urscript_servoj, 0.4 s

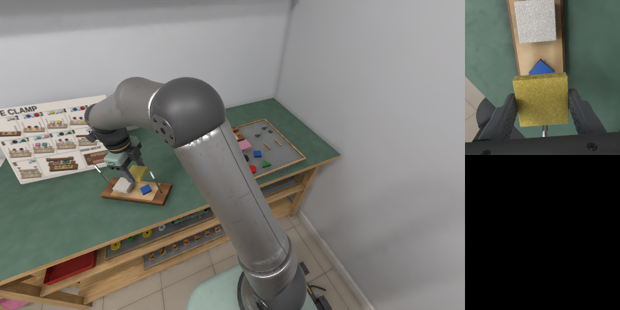R joints -23 27 9 90 -5 63 -25, 510 272 897, -1 -1 -100, 85 -52 0, 57. Torso joints 380. Base. Camera 7 118 1393, 64 -28 -72, -39 -92 0
servoj([-0.4075, 0.4779, 0.1610, 1.5714, -0.0838, 1.1082, -0.4343])
rq_move(123)
set_torso([0.380])
set_base([0.000, 0.000, 0.0000])

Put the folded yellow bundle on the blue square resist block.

servoj([-0.4112, 0.5461, 0.1557, 1.6444, -0.0983, 0.9636, -0.4204])
rq_move(141)
set_base([0.000, 0.000, 0.0001])
